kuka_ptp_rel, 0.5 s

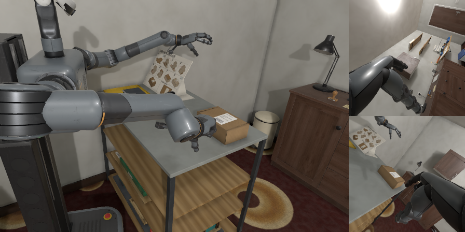R joints 34 111 -38 126 143 -17 -44, 534 -260 1016, 31 29 -90, 66 62 43, 53, tips 17 -1 124, 28 94 125, 6 44 75, -13 40 67. L joints 39 69 -12 84 99 -25 -48, 759 417 1185, 84 -6 -53, -43 52 -74, 96, tips 16 13 122, 29 -104 124, 6 -107 125, -18 -107 121. Torso joints 620. Base. Camera 262 -894 1447, 23 86 -46, 97 -23 5

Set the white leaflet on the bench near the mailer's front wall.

R: PTP_REL {A1 0.03, A2 -0.02, A3 0.03, A4 0.00, A5 -0.18, A6 -0.04, A7 0.21}
R: GRIP(53.8)
L: PTP_REL {A1 13.61, A2 -3.27, A3 6.66, A4 -24.62, A5 -31.57, A6 -29.18, A7 23.63}
